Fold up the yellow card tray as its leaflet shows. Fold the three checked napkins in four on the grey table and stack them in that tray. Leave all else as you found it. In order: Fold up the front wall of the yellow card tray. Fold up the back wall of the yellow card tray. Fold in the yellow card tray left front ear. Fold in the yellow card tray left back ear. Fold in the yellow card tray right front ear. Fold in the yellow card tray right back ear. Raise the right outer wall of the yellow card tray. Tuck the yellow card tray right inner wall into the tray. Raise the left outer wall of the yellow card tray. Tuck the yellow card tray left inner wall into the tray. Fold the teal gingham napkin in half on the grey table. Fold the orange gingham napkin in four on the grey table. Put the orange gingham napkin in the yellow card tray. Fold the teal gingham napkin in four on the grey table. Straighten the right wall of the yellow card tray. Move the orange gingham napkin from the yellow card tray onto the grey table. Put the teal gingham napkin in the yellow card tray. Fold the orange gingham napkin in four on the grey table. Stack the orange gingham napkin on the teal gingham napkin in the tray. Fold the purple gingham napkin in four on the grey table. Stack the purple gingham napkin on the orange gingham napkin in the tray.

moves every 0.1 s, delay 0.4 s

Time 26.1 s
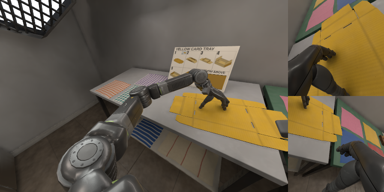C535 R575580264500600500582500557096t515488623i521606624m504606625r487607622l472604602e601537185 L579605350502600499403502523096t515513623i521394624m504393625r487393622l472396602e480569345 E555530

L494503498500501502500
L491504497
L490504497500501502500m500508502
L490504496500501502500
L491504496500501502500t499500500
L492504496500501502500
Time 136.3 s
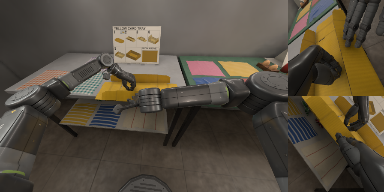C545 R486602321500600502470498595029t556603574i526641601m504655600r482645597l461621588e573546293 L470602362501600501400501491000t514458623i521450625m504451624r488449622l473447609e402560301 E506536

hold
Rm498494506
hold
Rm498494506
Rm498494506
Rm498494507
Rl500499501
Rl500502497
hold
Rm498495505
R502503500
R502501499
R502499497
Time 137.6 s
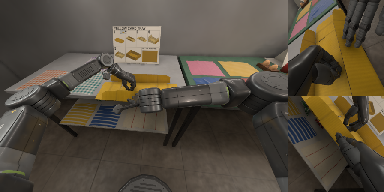C545 R486602321499600502470498595029t556603574i526641600m504653602r482645597l461620589e573546293 L470602362501600501400501491000t514458623i521450625m504451624r488449622l473447609e402560301 E506536

R501498494l499502497
R501498491m498498502
R501498489
R500499489m498499501
R500500489m498500500
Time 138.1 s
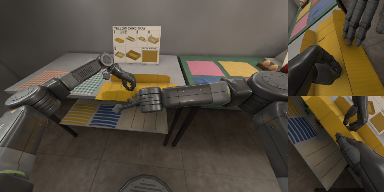C545 R487601320500600502470498596028t556603574i526641600m504651604r482645597l461621588e574545293 L471602362501600501400501491000t514458623i521450625m504451624r488449622l473447609e402560301 E506536

R500502489i500499500
R500502490m500501499e498497500
R499503490i500503496m501502498
R499503490m502503497
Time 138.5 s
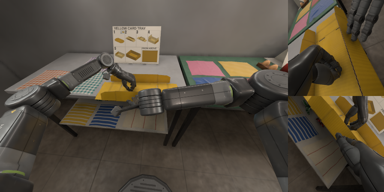C545 R486600316500600501471499596027t556603574i526641600m503650605r482645597l461620588e573544293 L470602362501600501400501491000t514458623i521450625m504451624r488449622l473447609e402560301 E506536

R499506486
R499506477
R499502474
R499494478
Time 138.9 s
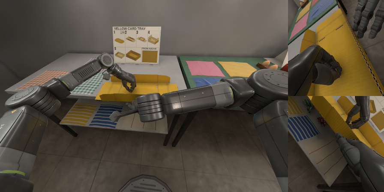C545 R486601312500600500471500596027t556603574i526639602m503652604r483645597l461620588e573544293 L470602362501600501400501491000t514458623i521450625m504451624r488449622l473447609e402560301 E506536

R499491486
R500494493
hold
hold
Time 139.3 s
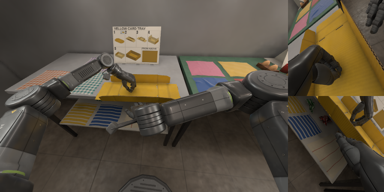C545 R486602304500600500471500596029t556603574i526640601m504653602r483645597l461620588e571545294 L471602362501600501400501491000t514458623i521450625m504451624r488449622l473447609e402560301 E506536

hold
Rt503499501i500502497l500499500
Rt518481512i499494506m500494506r500498502
Rt521453530i497481516m500483514r502489511l501500500
Rt499425544i496471520m500466520r503483515l505496504
Rt456410539i497479513m500464516r504468520l508491508
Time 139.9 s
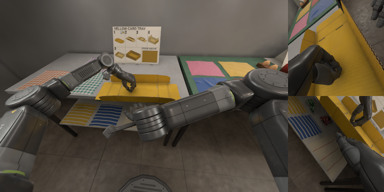C545 R485600301500600500471500596029t556603574i526640601m504653602r483645597l461621588e570544294 L471602362501600501400501491000t514458623i521450625m504451624r488449622l473447609e402560301 E506536

Rt445428522i498483508m500475509l509488510
Rt459458504m500485503
Rt482481497r501492503l503495503
Rt490493498 Lt502489496
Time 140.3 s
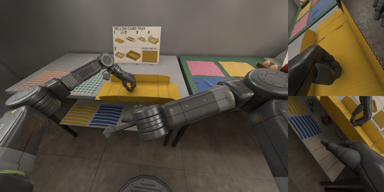C545 R485600301500600500471500596052t577562602i523622616m504635617r484635607l463617592e570544294 L471602362501600501400501491000t514458623i521450625m504451624r488449622l473447609e402560301 E506536

R503496501t493497499l501499501
R508490503500502500500i500504499l501499501
R516482506500503500500e515487494
R523476508500505500500l500501500e522483491
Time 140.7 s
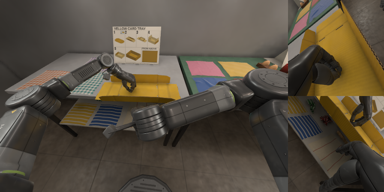C545 R485600301500600500471500596096t522491624i521602625m504607625r487609621l471605602e570544294 L471602362501600501400501491000t514458623i521450625m504451624r488449622l473447609e402560301 E506536

R527471509500505500500e526483488
R530467511500506500500e528483485
R531467514500506500500e530483483
R532469518500507500500
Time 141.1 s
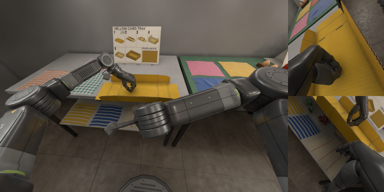C545 R488597302500600500473500596096t515488623i521605625m504606625r488607622l472603603e573541293 L471602362501600501400502491000t514458623i521450625m504451624r488449622l473447609e402560301 E506536

R530475525500507500500
R526483534500506500500
R522492541500504500500
R519497545500504500500
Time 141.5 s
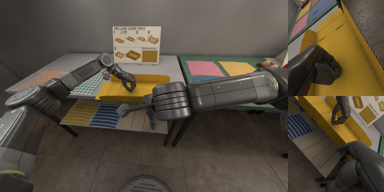C545 R500584306500600500480500598096t515488623i521606624m504606625r488607622l472603603e584535287 L470602362501600501400501491000t514458623i521450625m504451624r488449622l473447609e402560301 E506536

R517499545500504499500
R516500545500504500500e499502501
R516500545500504500500
R517500546501504500500
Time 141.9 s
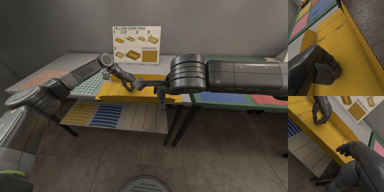C545 R509577316500600500488500599096t515488623i521606624m504606625r488607622l472603603e592533282 L470602362501600501400501491000t514458623i521450625m504451624r488449622l473447609e402560301 E506536

R517500546501504500500
R517500545501504500500
R516500545500504500500
R516500545500504500500e486502508
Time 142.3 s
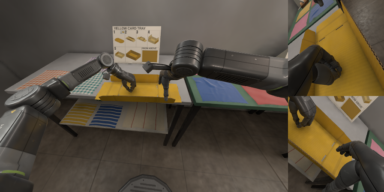C545 R517577337500600499494501600096t515488623i521606624m504606625r488607622l472603603e592535283 L470602362501600501400501491000t514458623i521450625m504451624r488449622l473447609e402560300 E506536

R516500545501504500500e484502509
R516501545501504500500e481502510
R515509542501504500500
R513519536501503500500
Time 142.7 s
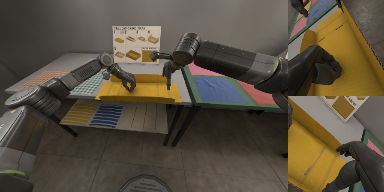C545 R524577355500600499499501600096t515488623i521606624m504606625r488607622l472603603e589538285 L470602362501600501400501491000t514458623i521450625m504451624r488449622l473447609e402560300 E506536

R509531524 L499514498
R504537512
R501536503
R500529500
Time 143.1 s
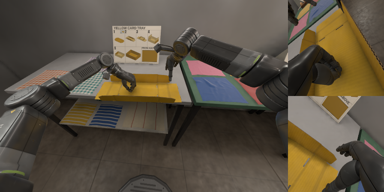C545 R530578373500600499505501600096t515488623i521606624m504606625r488607622l472603603e581539289 L470601362501600501400501491000t514458623i521450625m504451624r488449622l473447609e402559300 E506536

R500519500
R500509500
hold
hold
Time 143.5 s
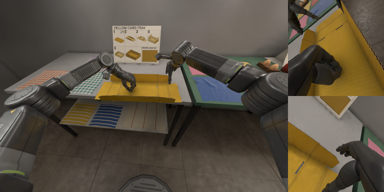C545 R533591379500600499506501600096t515488623i521606624m504606625r488607622l472603603e579546291 L470601362501600501400501491000t514458623i521450625m504451624r488449622l473447609e402559300 E506536

hold
hold
R500499499
hold
hold
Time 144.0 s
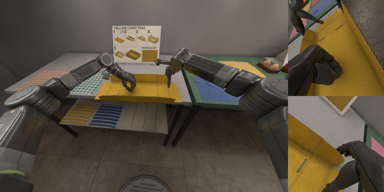C545 R533596379500600500506500600096t515488623i521606624m504606625r488607622l472603603e579549291 L470601362501600501400501491000t514458623i521450625m504451624r488449622l473447609e402559300 E506536

hold
R499501488e509496496
R499503477
R499500475
R499498479
R498495483
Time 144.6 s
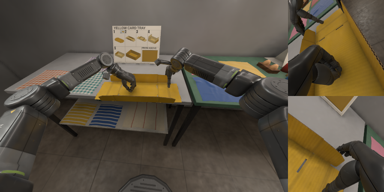C545 R533596379500600500506500600096t515488623i521606624m504606625r488607622l472603603e579549291 L470601362501600501400501491000t514458623i521450625m504451624r488449622l473447609e402559300 E506536

R496495484
R495495485
R493495486i500498501
R491495486
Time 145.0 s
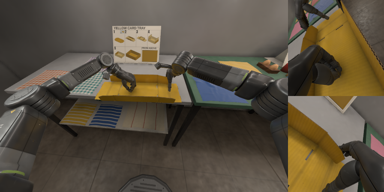C545 R532596370500600500506500600096t515488623i521607624m504606625r488607622l472603603e585548288 L470601362501600501400501491000t514458623i521450625m504451624r488449622l473447609e401560300 E506536

R489495487
R488495488
R487496490e495493502
R486496491
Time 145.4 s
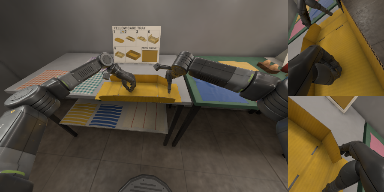C545 R530594364500600500506500600096t515488623i521606624m504606625r488607622l472603603e588547287 L470601362501600501400501491000t514458623i521450625m504451624r488449622l473447609e401560300 E506536

R485497493i500501500
R484497494
R483498496
R483498498
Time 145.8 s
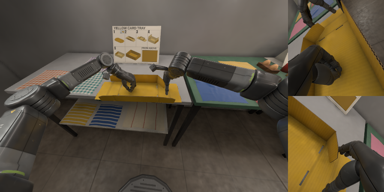C545 R525593359500600500506500600096t515488623i521605625m504606625r488607622l472603603e588545287 L470601362501600501400501491000t514458623i521450625m504451624r488449622l473447609e401560300 E506536

R483499499
R483500501i501500500
R483501503
R484501505
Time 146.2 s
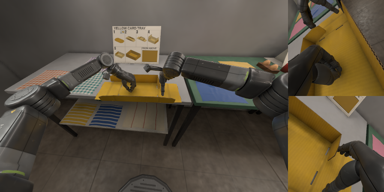C545 R518592357500600500506500600096t515488623i521606624m504606625r488607622l472603603e584544289 L470601362501600501400501491000t514458623i521450625m504451624r488449622l473447609e402560300 E506536

R485501506
R486502507
R487503509500500500500
R487503511
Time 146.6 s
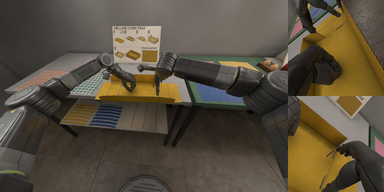C545 R512592358500600500506500600096t515488623i521606624m504606625r488607622l472603603e579544291 L470601362501600501400501491000t514458623i521450625m504451624r488449622l473447609e402560300 E506536

R489503511
R494502507i501501499
hold
Ri500501499
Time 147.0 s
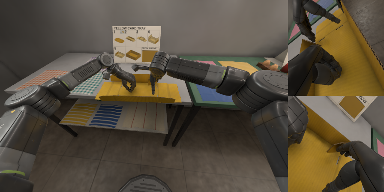C545 R506593361500600500506500600096t515488623i521605624m504606625r488607622l472603603e572545293 L470601362501600501400501491000t514458623i521450625m504451624r488449622l473447609e402560300 E506536

Ri500498501
Ri500495502
R502499498i500494502
R506497493e509495497
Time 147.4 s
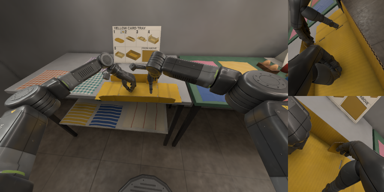C545 R504594364500600500506500600096t515488623i522605624m504606625r488607622l472603603e568546294 L470601362501600501400501491000t514458623i521450625m504451624r488449622l473447609e402560300 E506536

R512496489e516495495
R517496487i499498501e520495494
R521497488i500503500e523497492
R524497490i500506499
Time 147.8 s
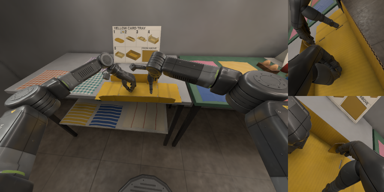C545 R504594363500600500506500600096t515488623i521600626m504606625r488607622l472603603e569546294 L470601362501600501400501491000t514458623i521450625m504451624r488449622l473447609e402560300 E506536

R526497494i500506498
R527499498
R526501502
R523502505
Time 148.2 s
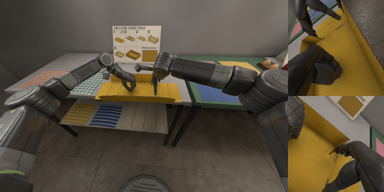C545 R511592358500600500506500600096t515488623i521601626m504606625r488607622l472603603e576544292 L470601362501600501400501491000t514458623i521450625m504451624r488449622l473447609e402560300 E506536

R517498505
R509491503
R504483501
R502475500
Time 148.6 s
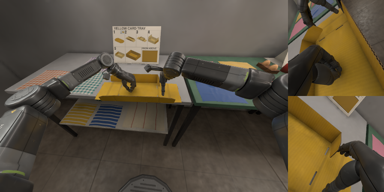C545 R521592358500600500506500600096t515488623i521605624m504606625r488607622l472603603e584544289 L470602362501600501400501491000t514458623i521450625m504451624r488449622l473447609e402560300 E506536

R504470498e501483497
R505469493e504482495
R504475485e508485493
R503486475
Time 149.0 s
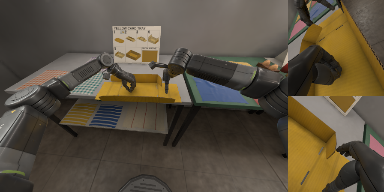C545 R525588359500600500506500600096t515488623i521605624m504606625r488607622l472603603e587544287 L470602362501600501400501491000t514458623i521450625m504451624r488449622l473447609e402560300 E506536

R503494468
R503498464
R502500465
R502500468
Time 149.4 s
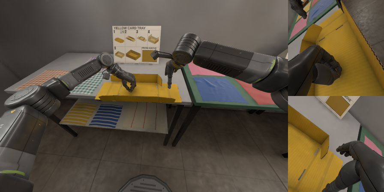C545 R526577355500600500506500600096t515488623i521605624m504606625r488607622l472603603e589537285 L470601362501600501400501491000t514458623i521450625m504451624r488449622l473447609e402559300 E506536

R502500472
R501499478e507495493
R501500486
hold
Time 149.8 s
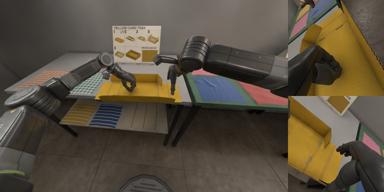C545 R527576341500600500506500600096t515488623i521605624m504606625r488607622l472603603e595536281 L470601362501600501400501491000t514458623i521450625m504451624r488449622l473447609e402559300 E506536

R501501498
R500500500
hold
hold
